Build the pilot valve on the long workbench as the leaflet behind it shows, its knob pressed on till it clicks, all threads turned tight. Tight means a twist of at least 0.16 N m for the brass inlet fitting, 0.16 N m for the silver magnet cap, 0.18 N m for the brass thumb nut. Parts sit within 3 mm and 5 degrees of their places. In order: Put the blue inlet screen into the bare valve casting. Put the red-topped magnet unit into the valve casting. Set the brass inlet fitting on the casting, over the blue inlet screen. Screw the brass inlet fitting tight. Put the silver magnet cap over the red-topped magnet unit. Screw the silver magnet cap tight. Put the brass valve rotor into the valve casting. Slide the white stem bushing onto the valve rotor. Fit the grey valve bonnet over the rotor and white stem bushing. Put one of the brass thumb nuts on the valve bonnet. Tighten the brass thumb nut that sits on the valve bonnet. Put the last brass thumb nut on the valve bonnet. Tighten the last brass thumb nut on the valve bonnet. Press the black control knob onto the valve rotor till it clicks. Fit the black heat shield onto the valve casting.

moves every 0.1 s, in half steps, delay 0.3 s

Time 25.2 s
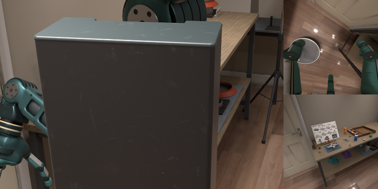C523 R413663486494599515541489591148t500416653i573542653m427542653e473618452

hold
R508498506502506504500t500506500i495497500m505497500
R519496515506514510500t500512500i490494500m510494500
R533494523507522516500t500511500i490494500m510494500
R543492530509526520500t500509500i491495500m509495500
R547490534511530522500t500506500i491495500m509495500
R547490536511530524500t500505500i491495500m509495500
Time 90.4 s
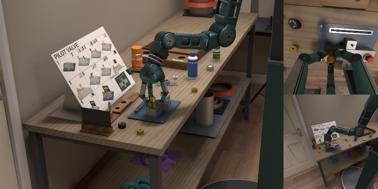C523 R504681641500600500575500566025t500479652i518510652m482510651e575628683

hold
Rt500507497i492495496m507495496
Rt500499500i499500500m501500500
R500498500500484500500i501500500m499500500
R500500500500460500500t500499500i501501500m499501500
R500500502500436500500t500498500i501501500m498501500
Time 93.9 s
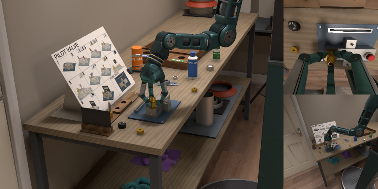C523 R504681641500600500579500562023t500480652i517510652m483510652e576628684

R500500500500406498500t500498500i502501500m498501500
R500500500500400500500t500497500i503502500m497502500
R500500500500398500500t500498499
R500500500500398500500
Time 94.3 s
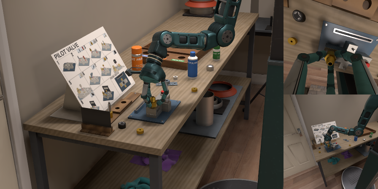C523 R504681641500600500554500584029t500477652i519511652m480511652e573628684

R498498500500398500500
R498500500500398500500t500500501i501501500
R498500500500402500500t500499501
R500500498500418498500m499501500
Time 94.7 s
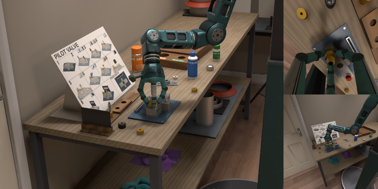C523 R504681641500600500487500599035t500474652i522513652m478513652e564625682

R500498498500440498500t500502500i498499500m502499500
R500498500500468500500t500505500i497498500m504498500
hold
Rt500505500i497498500m504498500
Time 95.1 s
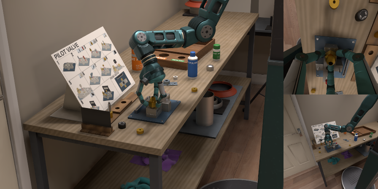C523 R504681641500600500428500570036t500473652i523513652m477513652e553620677

R500500500500510500500t500501500i497498500m501500500
R500502500502544500500t500505498i494497498m506497498
R500502502500580500500t500510495i488493494m513493493
R500502502500600500500t500515493i484491491m518490490
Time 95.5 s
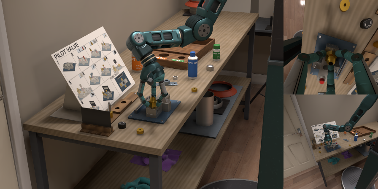C523 R504681641500600500419500559029t500477653i520512652m480511653e551618676

R500500502500604500500t500514494
R500500502500606500500t500513494m516491492
R500500502500606500500
R500498502500606502500
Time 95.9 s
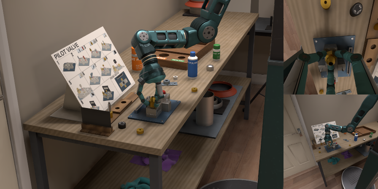C523 R504681641500600500453500588025t500479652i518511651m482510652e557622679

R500498502500604502500
R500500502500604502500
R500498500500598502500
R500498500500564502500
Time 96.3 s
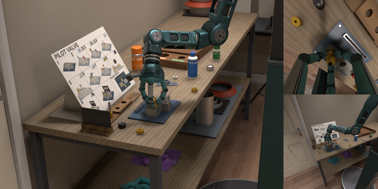C523 R504681641501600500525499597025t500479652i518510651m482510652e569626683

R500498500500526502500
hold
hold
hold
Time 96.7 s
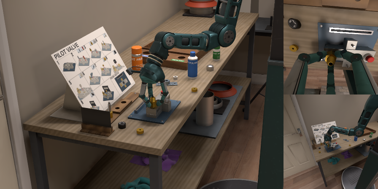C523 R504681641500600500575500566025t500479652i518511651m482510652e575628683

hold
hold
R500496502
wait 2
Rt500510496i489493495m512493494
R500498502500496500500t500503499i496498499m504497499
R500498502500474500500t500499500i501500500m499500500
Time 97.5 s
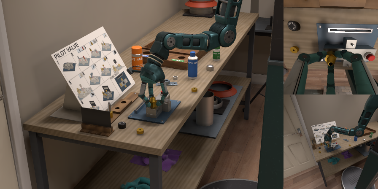C523 R504681641500600500579500562025t500479652i518510651m482510652e576628684

R500498502500448500500t500499500
R500498500500426500500t500498500i502501500m498501500
R500500500500416500500t500498500i503501500m498501500
R500500500500412500500t500497500m497502500
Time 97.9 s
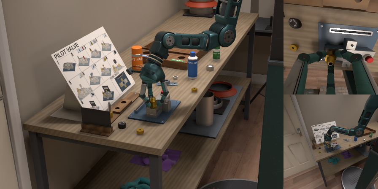C523 R504681641500600500571500571027t500477652i519511652m481511652e575628684

R500500500500410500500i502501500m497502500
R500500500500410500500t500498500i502501500
R498500500500412500500
R498500500500426500500
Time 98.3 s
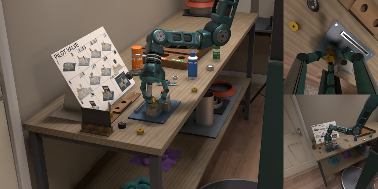C523 R504681641500600500520500598033t500475652i521512652m479512652e570627683

R498498500500444498500t500503500i499499501m502499500
R500500500500470498500t500505500i497498501m504498500
hold
Rt500505500i496498500m504498500
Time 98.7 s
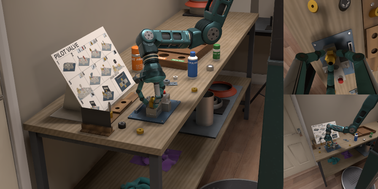C523 R504681641499600500464500593036t500473652i523513652m477513652e561624681

R500498500500508500500t500501500i498499499m501499500
R500500500500540500500t500506498i492496497m507496497
R500500502500574500500t500510495i487493493m511493494
R500500502500592500500t500508496i490494495m510494495
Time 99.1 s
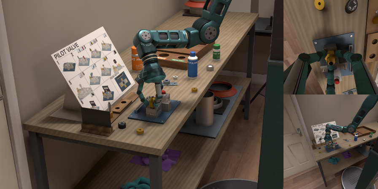C523 R504681641500600500457500590027t500479653i520511653m481511652e558622680

R500500502500596502500t500509496i489494495m510494495
R500498502500596502500t500510495i488493494m512493494
R502498502500596500500t500512495i486492493m513492493
R500498502500596500500t500513494i485491492m515491492
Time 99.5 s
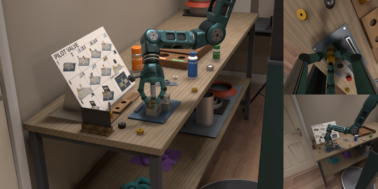C523 R504681641501600500505500600024t500480652i518510652m482510651e565625682

R500498502500590500500
R500498500500558502500
R500498500500524502500
hold
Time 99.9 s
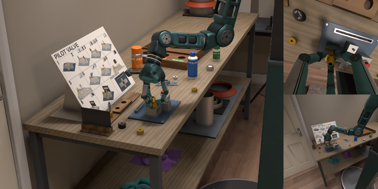C523 R504681641501600500566500575023t500480652i517510651m483510651e574628684

hold
Rt500510496i489493494m511493494
R500498502502494500500t500503499i496498499m504498499
R500498502502472500500t500499500i501500500m499500500
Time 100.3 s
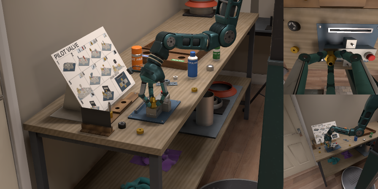C523 R504681641500600499579500562023t500480652i517510651m483510651e576628684

R500498502500446500500t500499500
R500500502500422500500t500498500i502501500m499501500
R500500502500408500500i502501500m498501500
R500500500500400500500t500497500i503502500m497502500
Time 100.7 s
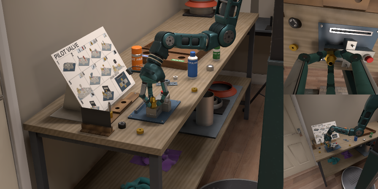C523 R504681641500600501571500571026t500478652i518511652m481511652e575628683

R500500500500398498500t500498499
R500500500500398498500
R498500500500398500500t500500499
R498500500500398500500
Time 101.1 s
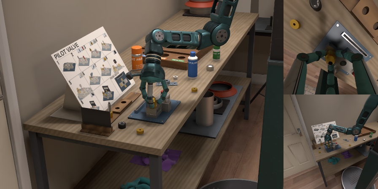C523 R504681641500600500514500599033t500475653i521512652m479512652e569627683

R500498500500402500500t500499500i501501500m499501500
R500498498500418498500t500499501
R500500498500440498500t500500501i499499501m501499501
R500500500500468500500t500503501i497498501m503498501
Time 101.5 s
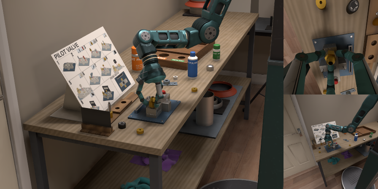C523 R504681642499600500445499584034t500474651i522513652m478513652e558622679

R500500502500490500500t500504500
Rt500505500i495497500m505497500
R500500500500510500500t500502499i496498498m503498498
R500500500500542500500t500505498i492495496m507496497
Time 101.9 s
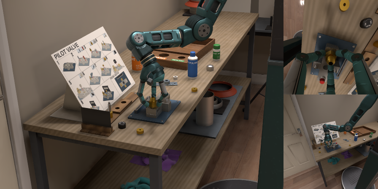C523 R504681641500600500419500559034t500474652i521512653m478513653e551618676

R500500502500580500500t500508496i488493494m511494494
R500500502500600500500t500510496i487492494m513493494
R502500500500604500500t500511495i486492493m514492493
R500498500500606500500t500512495i484491492m515491492
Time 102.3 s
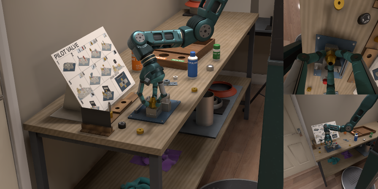C523 R504681641500600500431500573029t500477652i520511653m480511652e552619677

R500498502500606502500t500513494i482490490m517490491
R500498502500604502500
R500498500500604502500i483490491
R500498500500606502500
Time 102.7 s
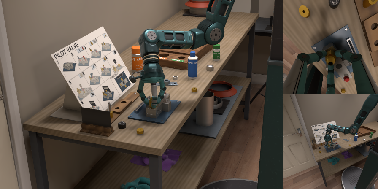C523 R504681641501600500489500599028t500477652i519511652m481511652e563625681

R500498500500598502500
R500498500498564502500
hold
Rt500509497i489493495m511493495
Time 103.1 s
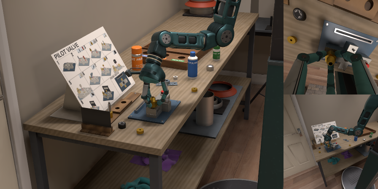C523 R504681641500600500558499581027t500477652i519511652m481511652e573628683

Ri489493495
Rt500507497i491494496m508495496
Rt500503499i497498499m503498499
R500498500502496500500t500500499i500500499m500500499
R500498502502472500500t500499500i501500500m499500500
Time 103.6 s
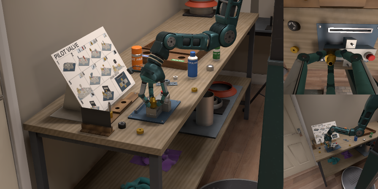C523 R504681641500600500579501562028t500477652i519511652m481511652e576628684

R500500502500446498500t500498500i501501500m499501500
R500500502500422498500t500498500i502501500m498501500
R500500500500406500500t500497500
R500500500500396500500t500498500i503502500m497502500
R498500500500394500500
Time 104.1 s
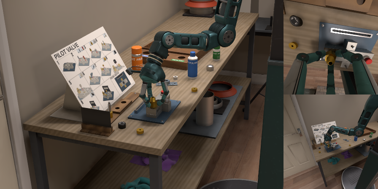C523 R504681641500600500566500575031t500476652i520512652m480512652e574628684

R498500500498396500500
R498500500498400500500
R500500500500418498500t500499500
R500498500500440498500t500502500i497498500m502499500
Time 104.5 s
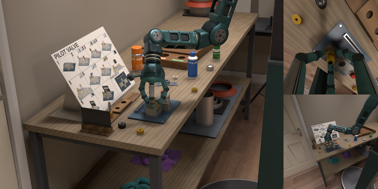C523 R504681641500600501503499600037t500473652i523513653m477513652e566626682

R500500500500468500500t500504500i495497500m504498500
hold
Rt500504500i495497500m504498500
R500500500502508500500t500504500m504498500
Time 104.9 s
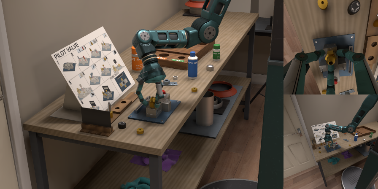C523 R504681641500600500451500587038t500473652i524514653m476514652e556622679

R500500500502544500500t500503499i495497498m504497498
R500500500500582500500t500507497i490494494m509495495
R500500502498604500500t500509496i487492493m512493494
R502498502500606500500t500510495i486492492m513493493
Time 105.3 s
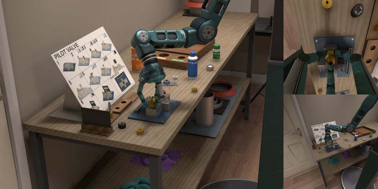C523 R504681641500600500444500583027t500478652i519511653m481511653e556621679

R502498500500608500500t500511495i485491492m514492493
R502498500500608502500t500512494i484491491m514492492
R502498502500608502500
R500498500500600502500
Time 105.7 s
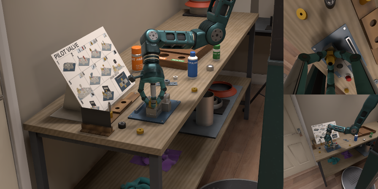C523 R504681641500600500505500600024t500479652i517510652m483510651e566626682

R500498500500564502500
R500496500500526502500
Rt500509496i487492493m512493494
Rt500507497i490494495m509494496
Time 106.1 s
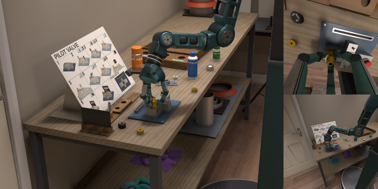C523 R504681641501600500571500570023t500479651i517510652m483510651e575628684

hold
hold
R500498500t500504499i495497498m505497498
R500498500500496500500t500501500i499500500m501500500
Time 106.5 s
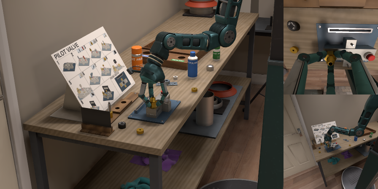C523 R504681641500600500579500562023t500479651i517510652m483510651e576628684

R500498500500474500500t500499500i501500500m499500500
R500500502500446500500t500499499i501501499m499501499
R500500502500422500500t500498499i501501499m498501499
R500500500500406498500t500497500i502501500m498501500
R500500500500400500500i502501500m498501500
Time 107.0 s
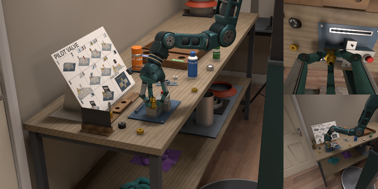C523 R504681641500600500571500571027t500478652i519511652m481511652e575628684

R500500500500398500500t500499500
R500500500500398500500i501500500
R498500500500398500500t500501500
R498500500500398500500t500500501i502501500m499501500
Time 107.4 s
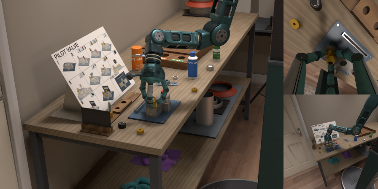C523 R504681641500600500514500599032t500475652i521512652m479512652e569626683

R498500500500402498500t500499501m498501501
R500498500500418498500
R500498498500440498500t500502500i498499501m501500501
R500500500500468500500t500505500i497498500m504498500
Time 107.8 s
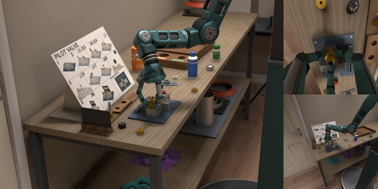C523 R504681641499600500445500584034t500475652i522513652m478513652e558622680

R500500500t500505500i496498500
Rt500504500i496498500m504497500
R500500502500510500500t500503498i496498498m504498498
R500500502500544500500t500508496i489494495m510494495
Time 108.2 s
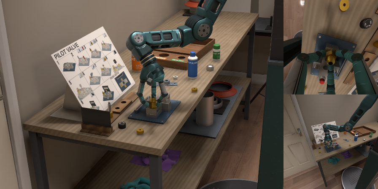C523 R504681641500600500419500559031t500477653i521512652m479512652e551618676

R500500502502580500500t500513494i483490491m516491491
R500500500500600500500t500513494i483490491
R500498502500606500500
R500498502500606500500
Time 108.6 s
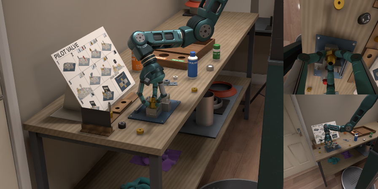C523 R504681641500600500426500567027t500478652i519511652m481511652e552619677

R500498502500606502500
R500498502500606502500
R502498502500604502500
R500498502500604502500
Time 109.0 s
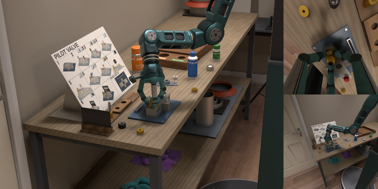C523 R504681641501600500489500599025t500479652i518510652m482510651e563625681

R500498502500598502500
R500498500500564502500
R500498500500526502500
hold
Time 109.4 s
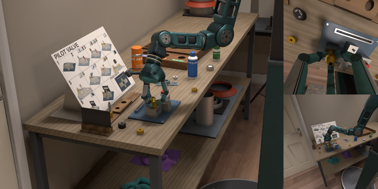C523 R504681641501600500565499576025t500479652i518510652m482510651e573628683

hold
R500498502t500509496i489493494m511493494
R500498502500496500500t500503499i496497499m504498499
R500498502500474500500t500499500i501500500m499500500
R500498502500448500500t500499500i501501500m499501500
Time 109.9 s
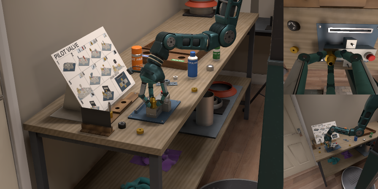C523 R504681641500600500579500562025t500479652i518510652m482510651e576628683

R500500502500428500500t500498500i502501500m498501500
R500500500500418500500t500498500i502501500m498501500
R500500500500414500500t500498500i502501500m498501500
R500500500500414500500i502501500
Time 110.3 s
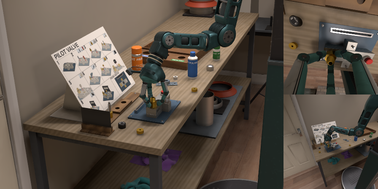C523 R504681641500600500567500575028t500477652i519511652m481511652e575628684

R498500500500414500500
R498500500500416500500t500500499
R498498500500428500500m499501500
R500498500500444498500t500502501i498499501m501499501
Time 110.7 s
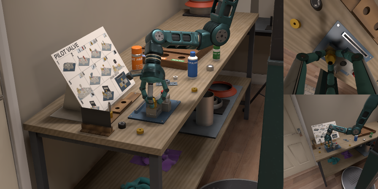C523 R504681641500600500514500599033t500475652i521512652m479512652e568626683

R500500500500470498500t500503501i496498500m503498501
Rt500503501
Ri498499499m501499499
R500500500500508500500t500505498i494496497m506497497
